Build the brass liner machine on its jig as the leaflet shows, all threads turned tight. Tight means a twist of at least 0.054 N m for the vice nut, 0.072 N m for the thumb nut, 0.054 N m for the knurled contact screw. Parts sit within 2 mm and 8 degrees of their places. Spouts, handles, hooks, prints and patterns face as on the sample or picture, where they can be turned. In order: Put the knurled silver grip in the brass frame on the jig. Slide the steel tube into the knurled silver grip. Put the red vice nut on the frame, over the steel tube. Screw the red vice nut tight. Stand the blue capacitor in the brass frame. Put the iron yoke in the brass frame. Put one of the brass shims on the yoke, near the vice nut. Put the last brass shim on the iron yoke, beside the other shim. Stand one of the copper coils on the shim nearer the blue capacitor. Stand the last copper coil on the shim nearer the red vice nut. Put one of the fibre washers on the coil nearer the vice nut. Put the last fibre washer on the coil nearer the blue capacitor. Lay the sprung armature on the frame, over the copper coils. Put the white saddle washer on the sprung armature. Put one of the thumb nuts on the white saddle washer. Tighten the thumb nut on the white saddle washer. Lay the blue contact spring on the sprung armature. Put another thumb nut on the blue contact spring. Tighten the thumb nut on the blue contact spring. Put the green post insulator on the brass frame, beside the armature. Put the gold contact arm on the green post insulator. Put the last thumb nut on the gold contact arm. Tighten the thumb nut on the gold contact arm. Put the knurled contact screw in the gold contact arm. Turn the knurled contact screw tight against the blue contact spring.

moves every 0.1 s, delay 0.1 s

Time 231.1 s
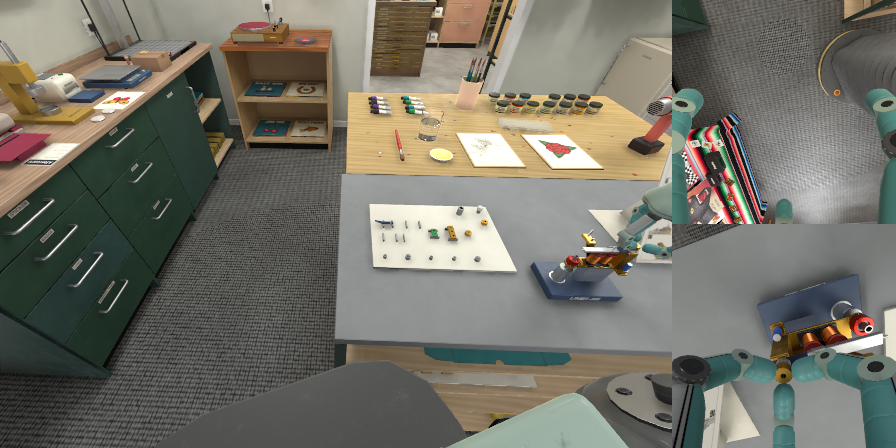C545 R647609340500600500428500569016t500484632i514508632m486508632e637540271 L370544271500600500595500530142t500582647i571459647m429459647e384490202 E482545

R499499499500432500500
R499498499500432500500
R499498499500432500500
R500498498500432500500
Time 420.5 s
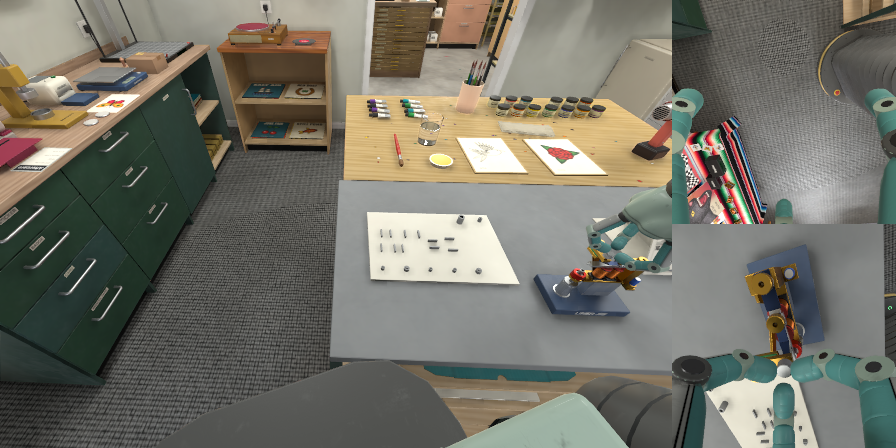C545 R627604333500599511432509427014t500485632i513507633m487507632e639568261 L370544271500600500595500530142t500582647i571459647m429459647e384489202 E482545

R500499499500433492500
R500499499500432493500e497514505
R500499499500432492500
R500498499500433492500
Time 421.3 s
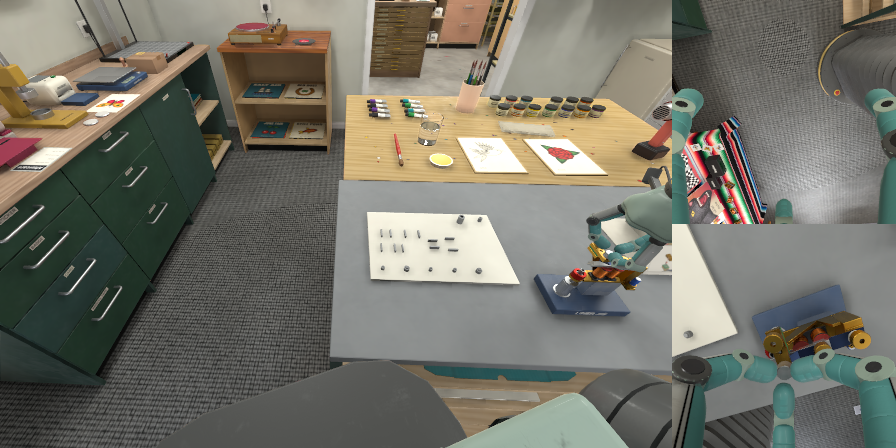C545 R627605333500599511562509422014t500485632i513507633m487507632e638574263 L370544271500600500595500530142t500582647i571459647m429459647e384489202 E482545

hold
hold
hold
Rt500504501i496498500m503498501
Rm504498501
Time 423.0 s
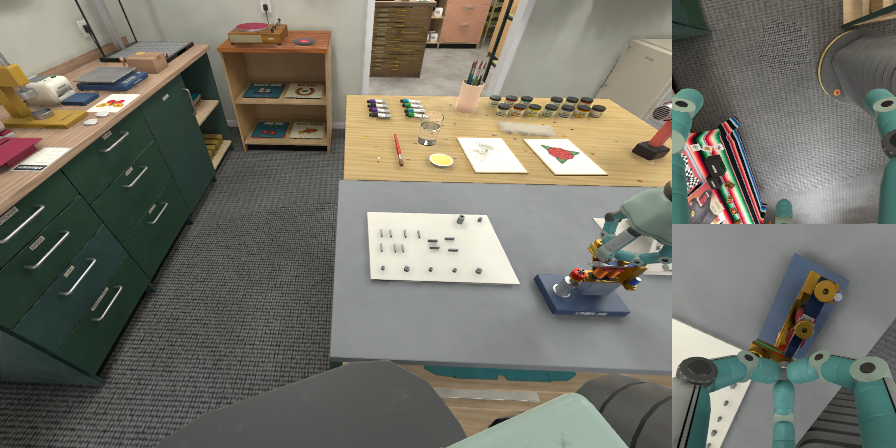C545 R627605333500599511476511404008t500488633i511505633m490506633e639570261 L370544271500600500595500530142t500582647i571459647m429459647e384489202 E482545

R500499498500568507500
R500499498500567508500e501492499
R500499498500567508500
R500499498501567508500
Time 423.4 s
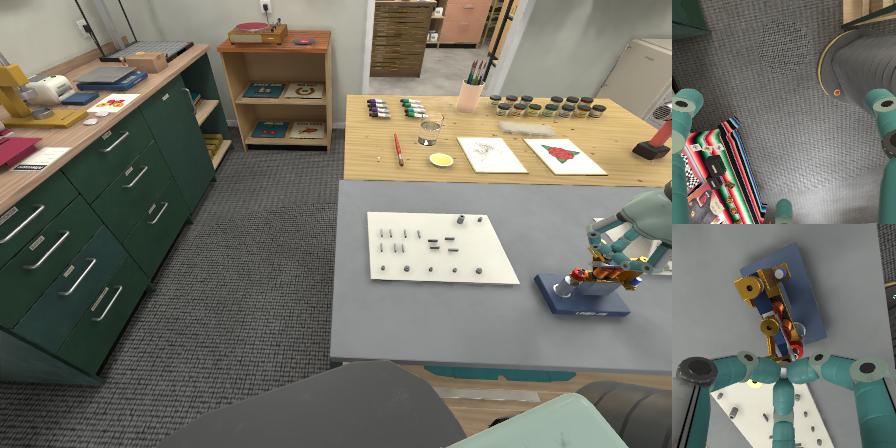C545 R627605332500599511413506451008t500488633i510506633m490506633e640566259 L370544271500600500595500530142t500582647i571459647m429459647e384489202 E482545

R500499498500567507500e501491499
R499499498500567507500
R499499498500567508500
R499499498501568508500e501491497
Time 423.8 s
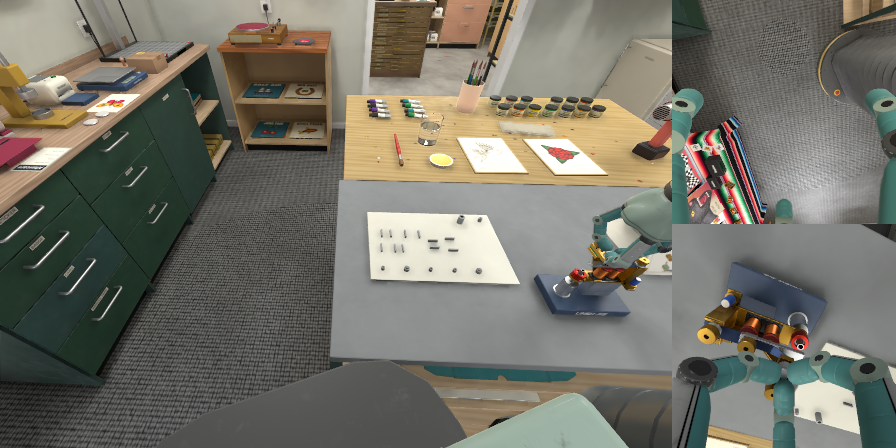C545 R627605332501599511404498529008t500488633i510506633m489506633e640563259 L370544271500600500595500530142t500582647i571459647m429459647e384489202 E482545

R499499498500568508500
R499499499500568508500
R499499499500567508500e500492501
R499499499500567507500
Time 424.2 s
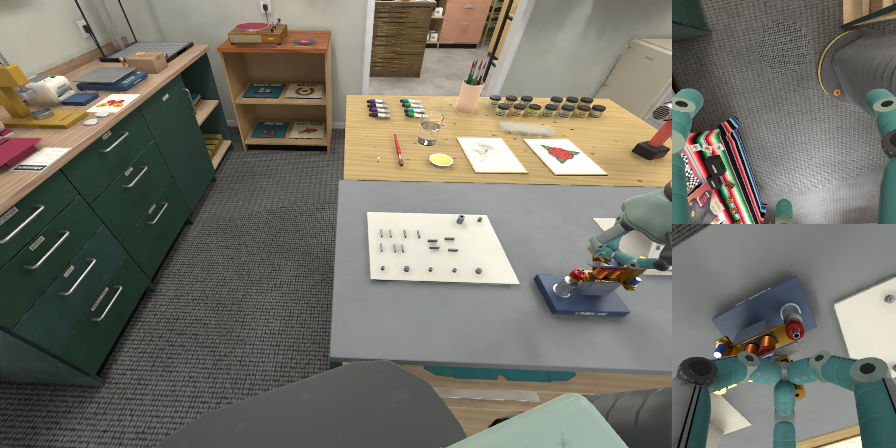C545 R627606333500599511465490593008t500489632i510506633m489507633e640558258 L370544271500600500595500530142t500582647i571459647m429459647e384489202 E482545

R500499499500567507500
R500499499500567508500e501491499
R500499499501568508500
R500499499501568508500e500494499
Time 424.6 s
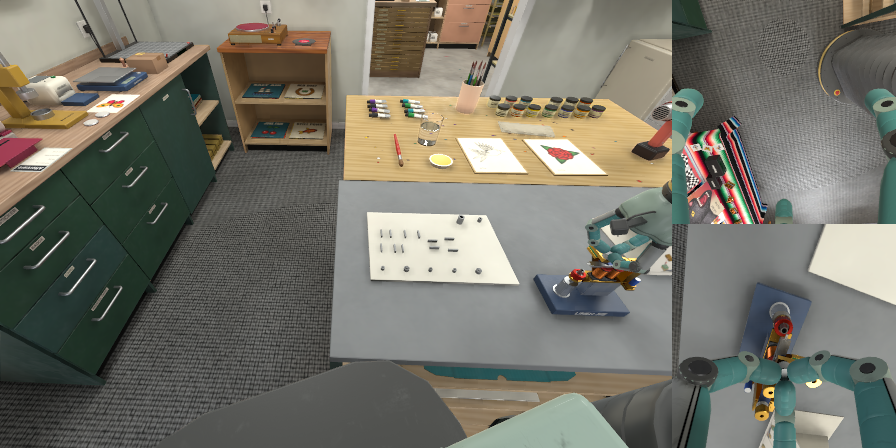C545 R627606333500599511534490594008t500489632i510506633m490507633e640556258 L370544271500600500595500530142t500582647i571459647m429459647e384489202 E482545

R500499499501568507500
R500499499500567507500e500493500
R500499499500563507500
R500499499500545505500
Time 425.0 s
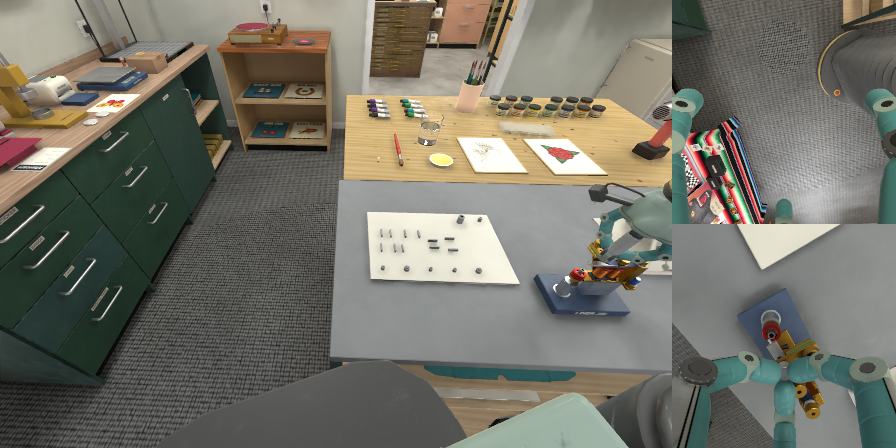C545 R627605333501599511595496531008t500488633i511506633m490507633e640552258 L370544271500600500595500530142t500582647i571459647m429459647e384489202 E482545

R500499498501524503500
Rt500503498i494498496m503496498
Rt500502498i495499496
hold
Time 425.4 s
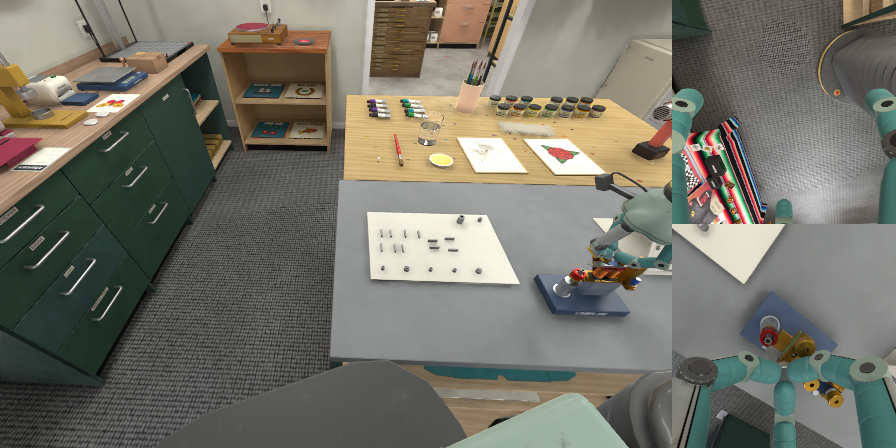C545 R627605333500599512599498510008t500488633i511506633m490506633e640551257 L370544271500600500595500530142t500582647i571459647m429459647e384489202 E482545

Ri496499497m502497498
Rt500501500i499500500m501499500
Rt500499500i501500500m499501500
Rt500498500i502501500m498502500
Rt500496500i503502500m497502500
Ri503502500
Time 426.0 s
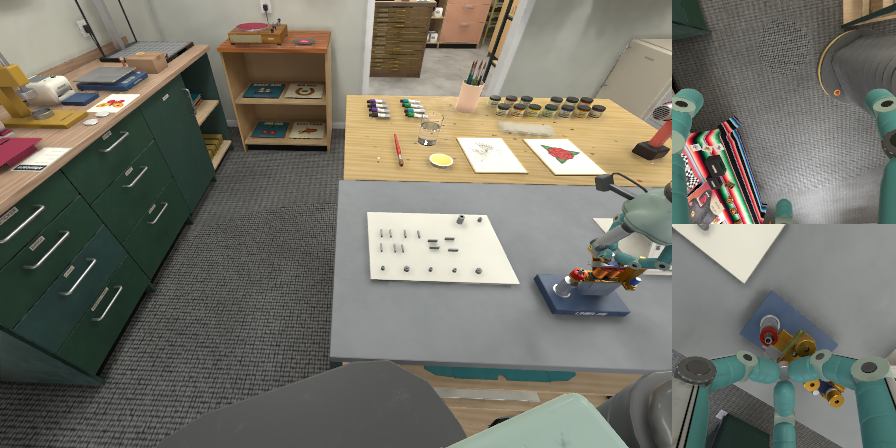C545 R627606332500599511599498511012t500486633i512506633m488507632e640551257 L370544271500600500595500530142t500582647i571459647m429459647e384489202 E482545

hold
Ri500501500
hold
R499497499
R499495499500496499500
R499495499500478497500
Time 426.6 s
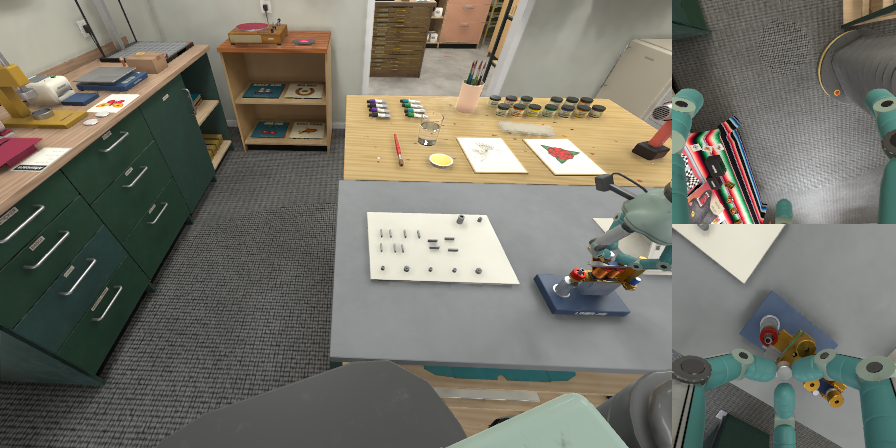C545 R627605333500599512599498511015t500484633i513508633m487508633e640551257 L370544271500600500595500530142t500582647i571459647m429459647e384489202 E482545

R500496499501456495500e501509501
R500498499501440493500e500511501
R500498499501434492500
R500499498501433491500e500511499 Le500501501
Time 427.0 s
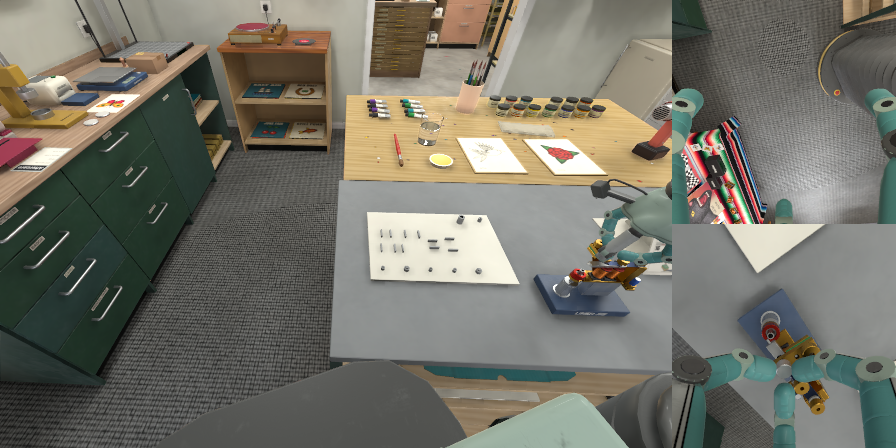C545 R627605333500599512582493557015t500484633i513508633m487508633e641554257 L370544271500600500595500530142t500582647i571459647m429459647e384489202 E482545

R499498498501432491500
R499499498501432491500
R500499499501433491500e499510502
R500499499500433491500
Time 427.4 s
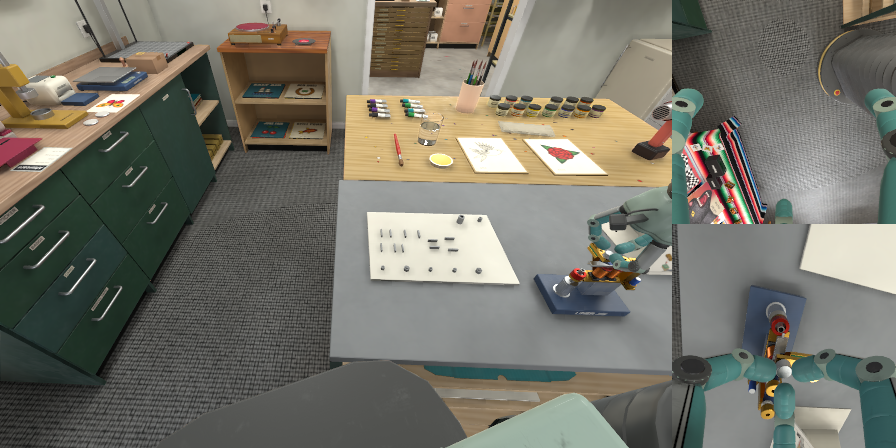C545 R626605332500599514524487596015t500484633i513508633m487508633e640556256 L370544271500600500595500530142t500582647i571459647m429459647e384489202 E482545

R500498499500433491500e499512504
R500498498500433490500
R500498499500433490500e499512503
R500499498500433490500
